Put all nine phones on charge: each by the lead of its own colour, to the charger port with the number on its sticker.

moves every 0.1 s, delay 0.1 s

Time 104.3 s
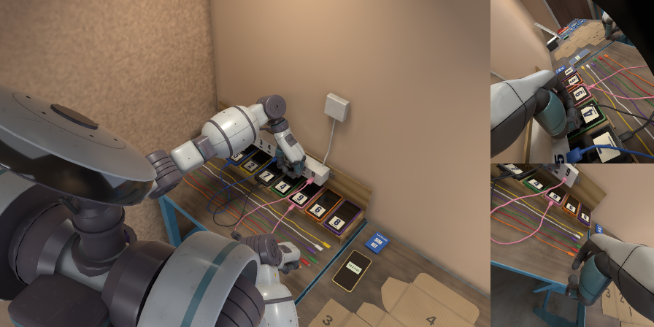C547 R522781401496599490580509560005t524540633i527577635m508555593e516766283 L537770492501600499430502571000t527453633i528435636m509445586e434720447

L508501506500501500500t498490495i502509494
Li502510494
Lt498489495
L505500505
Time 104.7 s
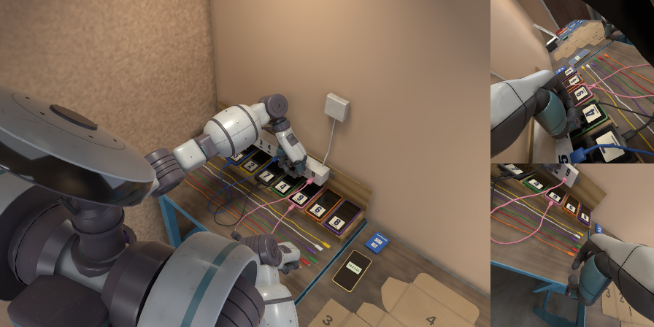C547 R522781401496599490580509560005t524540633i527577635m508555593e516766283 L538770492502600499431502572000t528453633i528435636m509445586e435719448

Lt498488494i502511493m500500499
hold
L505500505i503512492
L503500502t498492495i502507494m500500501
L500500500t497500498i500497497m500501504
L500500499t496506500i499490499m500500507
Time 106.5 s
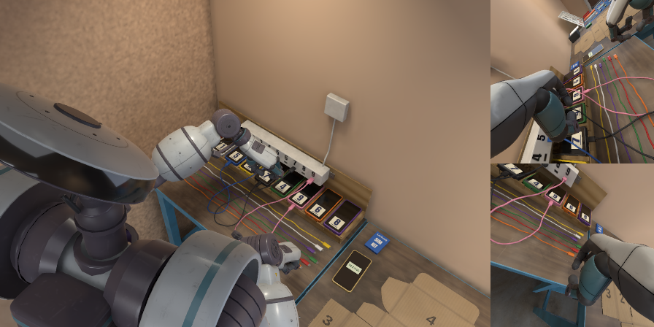C547 R523781401496599490580509560005t524540633i527577635m508555593e516766283 L515763482520597516409512540005t524460633i526423636m508446593e389745436

L463502490503483491500
L459503494502483492500
L455504498501483493500
L451504504499483493500e458511460
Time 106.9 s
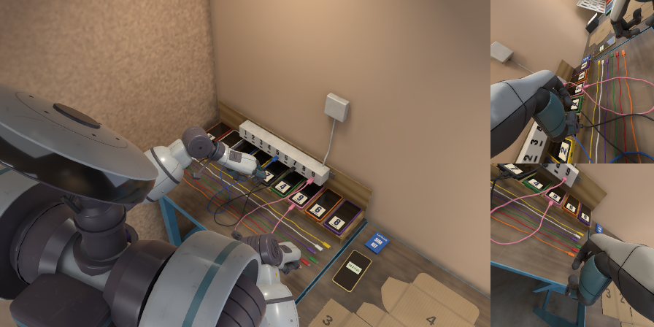C547 R522781401496599490580509560005t524540633i527577635m508555593e516766283 L500763478527593526404523517004t524460633i526423636m508446593e368753420

L448504508497483494500e461508460
L446504511496483495500e464505463
L446504512495483495500e466502466
L447506512495484495500e468501466
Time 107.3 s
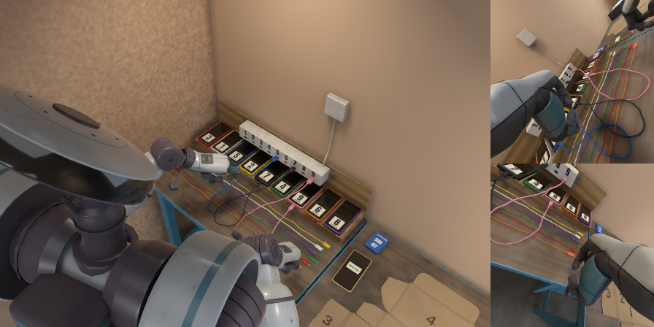C547 R522781401496599490580509560005t524540633i527577635m508555593e516766283 L478764482528591529406532492004t524460633i526423636m508446593e351757404

L447505513496484495500e472500466
L446504513496483495500e476500465
L446505512495483495500e479500466
L447504513495483496500e483500468
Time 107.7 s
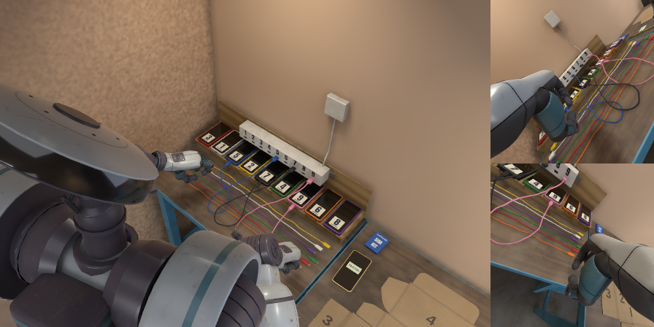C547 R522781401496599490580509560005t524540633i527577635m508555593e516766283 L455766487529591529413538467004t524460633i526423636m508446593e339757389

L448505514495483497500e488500471
L452508515493484500500e495501480
L457512515491484503500
L466513516489486507500
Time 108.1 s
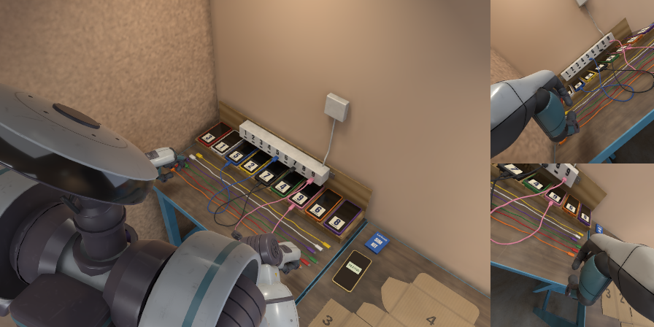C547 R522781401496599490580509560005t524540633i527577635m508555593e516766283 L432768492526592528426538444004t524460633i526423636m508446593e333756377

L473514516488487509500
L479513517488489511500
L483515515487490512500
L485514515487491513500
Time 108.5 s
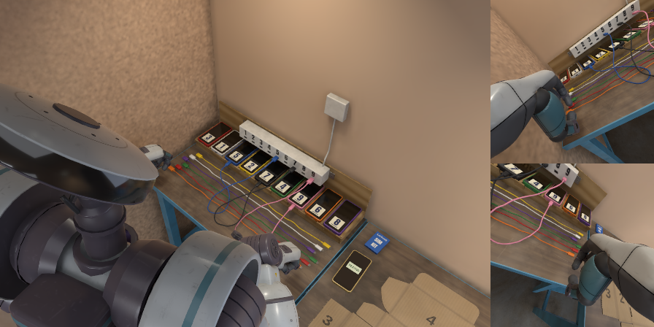C547 R522781401496599490580509560005t524540633i527577635m508555593e516766283 L419775498512598515435519426004t524460633i526423636m508446593e335757382

L486515514488491512500
L488512512490493510500
L491509509492495508500
L495504505496497505500
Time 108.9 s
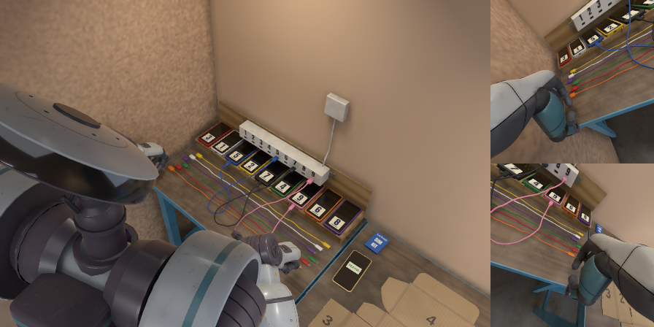C547 R523781401496599490580509560005t524540633i527577635m508555593e516766283 L413781503495600498443495418004t524460633i526423636m508446593e338755394

hold
L500500499500500500500
hold
hold
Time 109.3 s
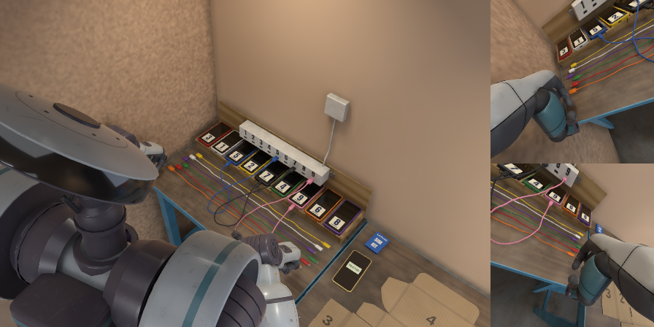C547 R522781401496599490580509560005t524540633i527577635m508555593e516766283 L411782504491599494446490417004t524460633i526423636m508446593e339754397

hold
R502500506t500496500i499504500 L506500502t500504500i500497500
R503500511t500492500i499507500 L513500503t500507500i499493500e512504505
R505501518t500489501i498510500 L519501504t500510501i499490500
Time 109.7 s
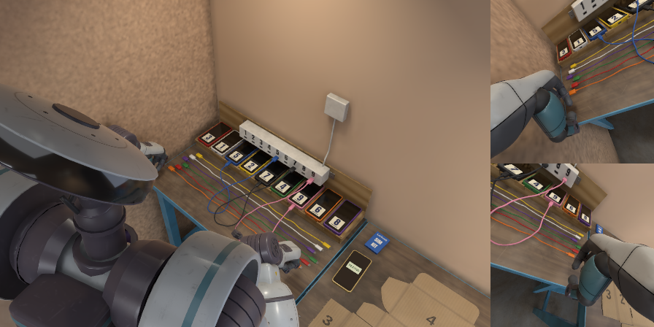C547 R523781403496599490580509560008t524538633i526579635m508555593e516766284 L413782505491599494446490417007t524462633i526422635m508446593e340754397

R506501522t500489501i498510500 L523501504t500511501i499489500
R506501524t500489503i498511503 L526501505t499511502i498490502
R506503524t498490508i498510508e505503522 L526502505t498511507i497490507
R505508518t496490513i497509512 L520508503t497511512i497490512
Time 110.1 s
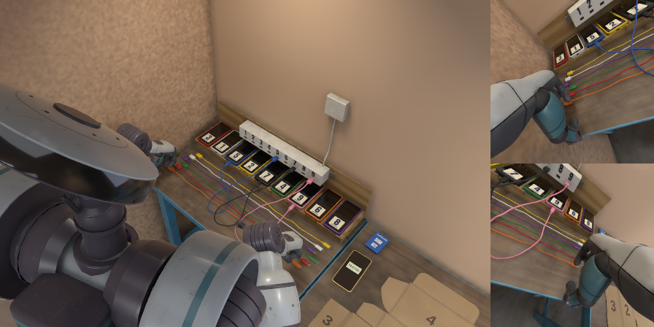C547 R525782412496599489580510560029t524524636i524592637m508555593e516768293 L423782507491599494446490417028t524475635i524408637m508446593e347756401

R503513509t498491514i498505513 L512513502t498509514i498491514
R500513503t500495509 L505514501t499506511
R499510501i500503505 L501511500i499498505
R500508500i500503502 L500509500
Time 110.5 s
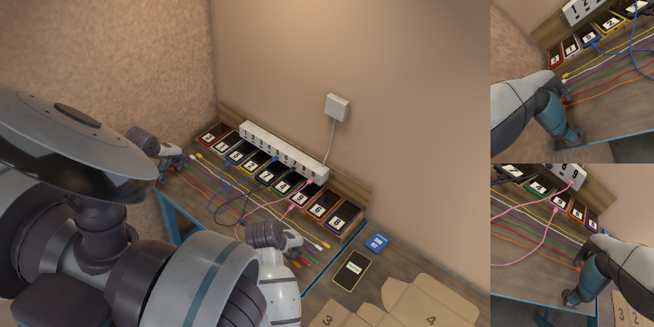C547 R526786416496599489580510560043t522514651i521600652m508555593e517769297 L427787508491599493446489417045t521487651i522397653m508446593e352758402

R500507498 L500508498
R498504490t500498501 L497504490t500501500
R495502481 L494501481
R493502476 L493500476i501500500
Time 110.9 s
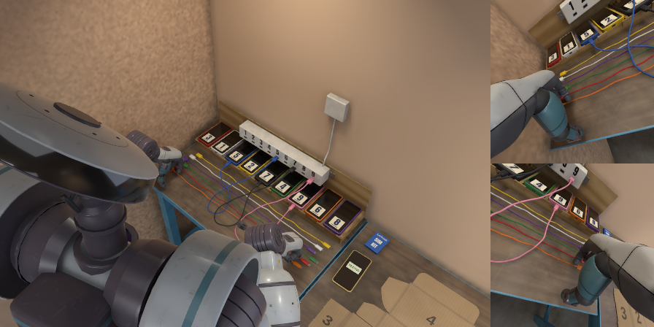C547 R526788414497599490580509560046t522513652i521604653m508555593e516768294 L427790505491599494446490417045t521487653i521396654m508446593e351758400

R493502477e500496477 L493500477i501501500
R496502486 L496500487
hold
hold
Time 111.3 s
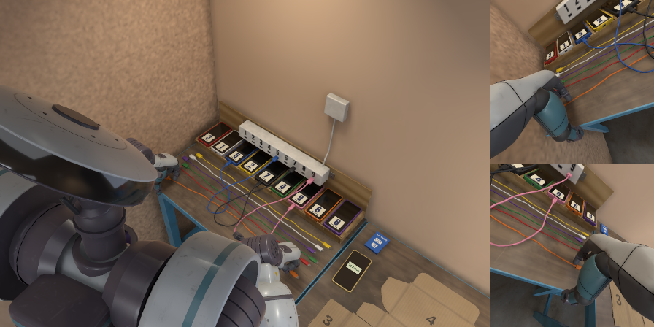C547 R524788406497600491580508560047t522512653i521604653m508555593e516767285 L424789497491599494446490417046t521488653i521397654m508446593e346759393

Ri500498500 L500501501
hold
hold
R501497500500500500500t500502496i501496494 L500495501t500498496i500503494
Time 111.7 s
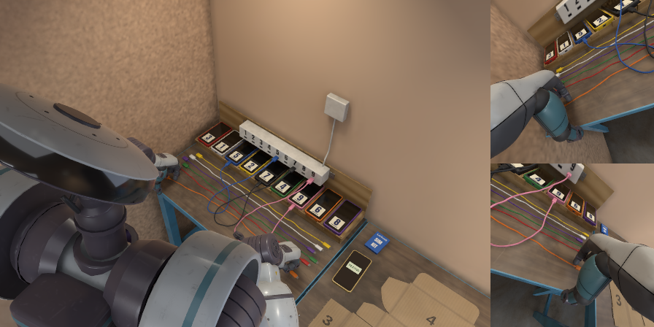C547 R524789407497599490580508560046t522512653i521603653m508555593e516767285 L424790498491599494446490417046t521488653i521397654m508446593e347759393

R502493500501500500500t501506490i502493489 L500491504501500499500t501494490i501507488
R504493499503500498500t502509483i503492484 L497492507503500496500t503491483i503508484
R505497497505501496500t502509485i502492488 L493498509504500494500t503491485i503508488
R505501496507501495500t501509491i502491494 L490501509505499494500t501491491i502508494
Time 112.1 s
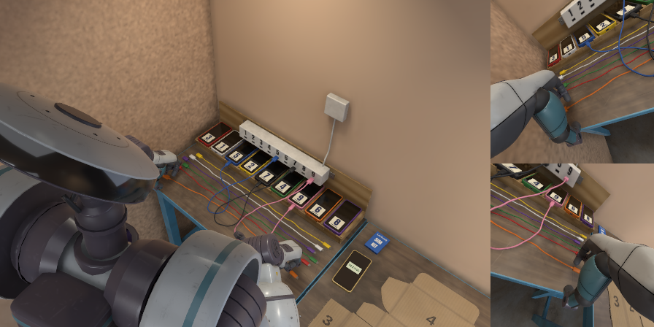C547 R525787407499600494580505560032t524521639i524593639m508555593e516766284 L424787500495600496445494416032t524479639i524406639m508446593e346759393

R504502495507501495500t500510496i501491498 L490501509505499494500t500491496i501509498
R503502496505500496500t500509499i501490500 L492502508505499495500t500491499i501510500
R502501498504500497500i501495500 L494502506504500496500i501505500
R502501499t500504500i501495500 Lt500496500i501505500
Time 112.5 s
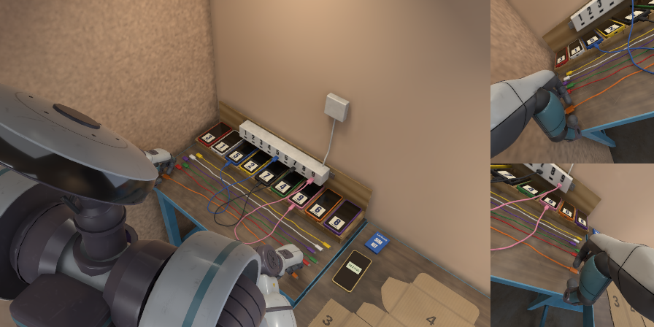C547 R527787405505600502580495559016t524532633i526582636m508555593e516764277 L420788504502600503446504416016t524468633i526418636m508446593e343759389

Rt500506500i500496500 Lt500501500
Rt500498499i500496499m500500499 L500501500t500499500
Rt501506497i502489496m500500496 Lt500498500
Rt500499500i500499500m501500500 Lt500500499
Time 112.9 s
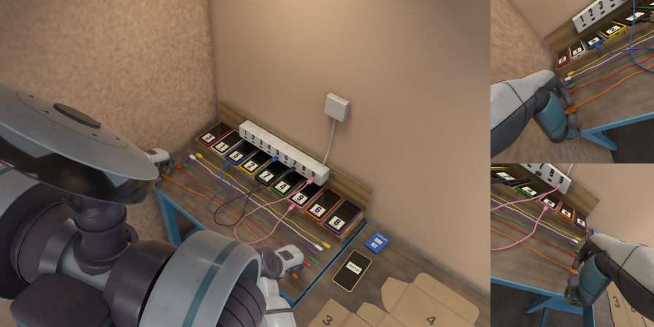C547 R527787405506600503580493559010t524536633i526577635m508555593e516764275 L420788504504600504446506416012t524466633i526421635m508446593e342759388

Rt500502501m500500501 Lt500499499i500503499m501500498
Rt500499501i500503501 Lt500499500i499500500m501500500
Rt500507497i501493497m500500498 Lt500499500i500501499
Rt500502500i500501500m500500501 Lt500498500i500498500
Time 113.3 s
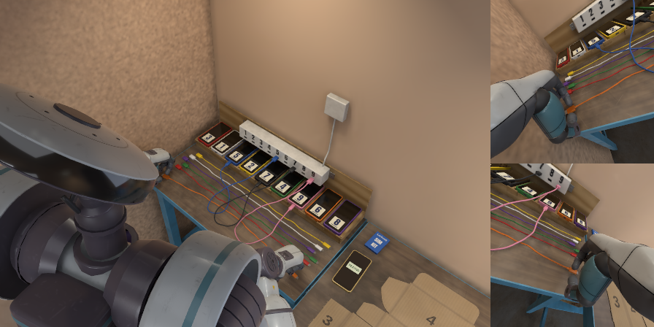C547 R527787405506600503580493559007t524538633i527575635m508555593e516764275 L420788504504600504446506416010t524464633i526422635m509446593e342759388

Rm500500501 Li500499500
R501501501i499505502 L501501501500499500500
R508506504500499500500 L504506504500494500500
R515511507 L508511508500490500500
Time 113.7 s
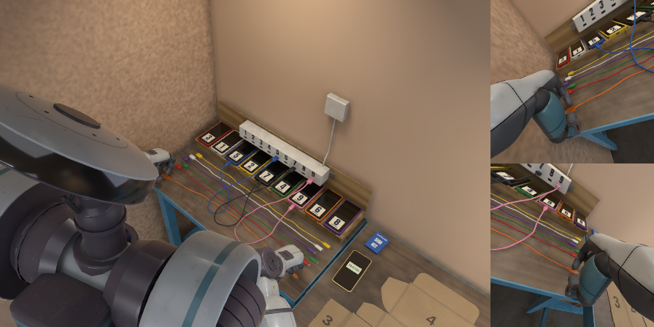C547 R528787405506600503580493559005t524540633i526577635m508555593e516764275 L420788505504600504448506415009t524463633i526421635m509446593e343759388

R518514508500498500500 L511514509500488500500
R516515508e513496500 L510514509500489500500
R509513505501499500500e508497499 L506514506500492500500
R503510502 L502512503
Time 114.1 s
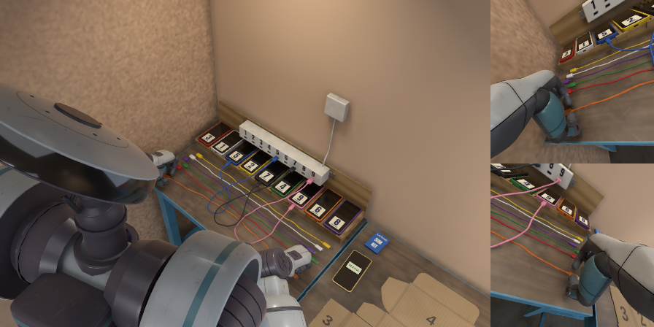C547 R535793409506600503579493561006t524540633i526577635m508555593e520763276 L424794508503600504462505408009t524463633i526421635m509446593e353763387

R499507499 L499508500
Lt500500501
hold
Rt500498501
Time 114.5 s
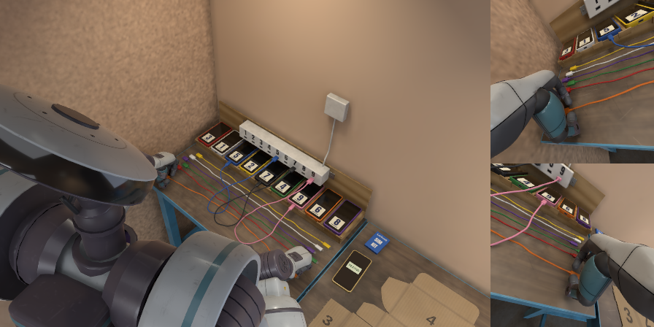C547 R534795409506600504579493561005t524541632i526577635m508555593e521763276 L424796509503600504463505407008t525462633i526421635m509446593e355764386

hold
Rt500498502 L500502500t500501501
hold
Ri500500501
Rt500500502i500499501 Lt500500501i500501500
R500503500t500504501i501496501 Lt500497501i501504501
Ri501495500
R501504500t500504500i501495500 Lt500497500i501505500
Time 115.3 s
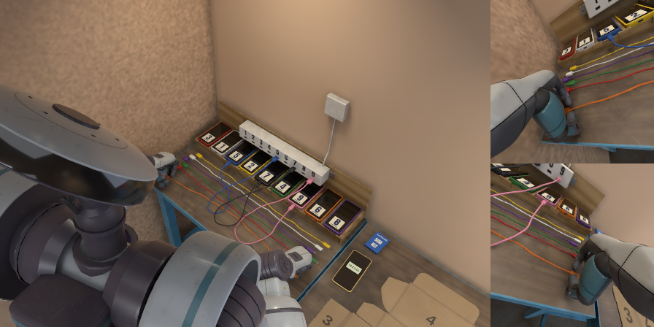C547 R534795409505600504579493561002t524542633i527575635m508555593e521763276 L424796508503600504463505407005t524461633i527423635m509446593e355764386

Rt500503500i500495500 Lt500497500i500505500
R501503500t500498500i499500500 Li500505500
Rt500501499i500498499m500500499 Lt500497500i500505500
Rt500503499i500497499m500500497 Lt500497500i501504500
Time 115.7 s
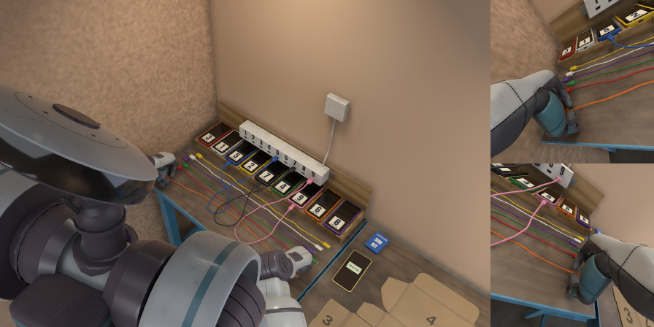C547 R535795409505600504579493561000t524544633i527571635m508555593e521763276 L424796509503600504463505407000t524457633i527429635m509446593e355764386

Lt500497501i501504501
Lt500497501i500504501
Lt500496500
Lt500498499i500502499m500500499
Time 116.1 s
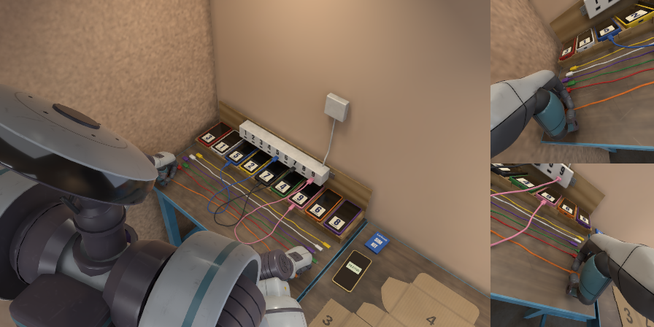C547 R535795409505600504579493561000t524544632i527571635m509555590e521763276 L424796509503600505463505407000t524454634i528434636m509446593e355764386

Lt501496498i501504498m500500497
hold
Lt500496499m500500497
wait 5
R500502499 L501502500
R500498499 L501498500
R498493498 L500493498
